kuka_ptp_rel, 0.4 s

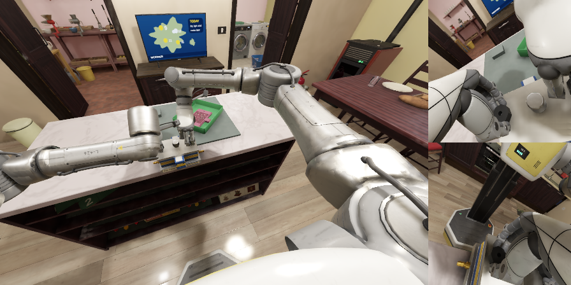R joints 85 37 -75 82 127 -95 -101, 593 -74 117, 1 0 -100, -96 30 -1, 27, tips 15 29 134, 25 72 135, 7 72 135, -11 44 69. L joints 69 41 -72 125 42 -102 106, 595 63 117, 0 -1 -100, -97 -23 0, 26, tips 15 -28 134, 26 -70 135, 6 -70 134, -11 -44 69. Torso joints 722. Base. Head -19 46. Camera 133 -26 562, 66 -22 -72, -32 -95 0

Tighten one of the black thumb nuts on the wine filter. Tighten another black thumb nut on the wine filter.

R: PTP_REL {A1 -0.03, A2 2.13, A3 -0.70, A4 1.70, A5 1.39, A6 4.99, A7 5.89}
R: GRIP(10.9)
R: SET_thumb({thumb_x 0.5, thumb_y 3.2, thumb_z 0.0})
R: SET_index({index_x 0.6, index_y -3.0, index_z -0.8})
R: SET_middle({middle_x 0.1, middle_y -2.1, middle_z -0.1})
R: SET_ring({ring_x 0.0, ring_y 0.1, ring_z -2.8})
L: PTP_REL {A1 -0.45, A2 2.63, A3 -0.30, A4 1.27, A5 -1.36, A6 6.41, A7 -6.94}
L: GRIP(10.3)
L: SET_thumb({thumb_x -1.4, thumb_y 5.0, thumb_z 3.0})
L: SET_index({index_x -0.5, index_y -0.9, index_z 0.6})
L: SET_middle({middle_x 0.0, middle_y -1.6, middle_z 1.0})
L: SET_ring({ring_x 0.0, ring_y -0.4, ring_z -4.2})
